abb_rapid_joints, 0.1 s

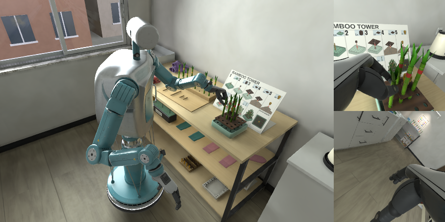R joints -18 27 38 129 25 -83 23, 324 -502 58, 0 -1 -100, 82 -58 0, 96, tips 15 -12 123, 21 106 124, 4 106 125. L joints 39 24 -33 112 7 -77 96, 599 137 170, 46 -54 -70, -76 -65 0, 1, tips 16 -35 124, 16 -57 126, 7 -45 63. Torso joints 296. Base. Camera 372 -1024 879, -10 81 -57, 99 14 2
T_ROB_R: MoveAbsJ [-17.5,26.9,38.1,129.0,24.9,-82.6,23.3], vmax, fine, tool0;
T_ROB_R: g_MoveTo 96.0;
T_ROB_R: Set_thumb [15.0,-12.1,123.1];
T_ROB_R: Set_index [21.2,105.7,124.2];
T_ROB_R: Set_middle [4.0,106.3,125.3];
T_ROB_L: MoveAbsJ [39.3,23.9,-33.0,112.2,6.9,-77.1,95.8], vmax, fine, tool0;
T_ROB_L: g_MoveTo 0.6;
T_ROB_L: Set_thumb [15.8,-35.1,124.0];
T_ROB_L: Set_index [16.2,-56.6,125.6];
T_ROB_L: Set_middle [6.8,-44.9,62.9];
Set_torso [295.9];
Set_base [0.0,0.0,0.0];

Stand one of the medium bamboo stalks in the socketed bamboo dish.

T_ROB_R: Set_thumb [15.0,-12.0,123.1];
T_ROB_R: Set_index [21.2,105.6,124.3];
T_ROB_L: MoveAbsJ [38.5,23.9,-33.4,112.0,5.8,-76.2,96.0], vmax, fine, tool0;
T_ROB_L: g_MoveTo 0.0;
T_ROB_L: Set_thumb [17.0,-45.3,120.9];
T_ROB_L: Set_index [17.9,-45.8,121.9];
T_ROB_L: Set_middle [6.7,-45.0,62.9];
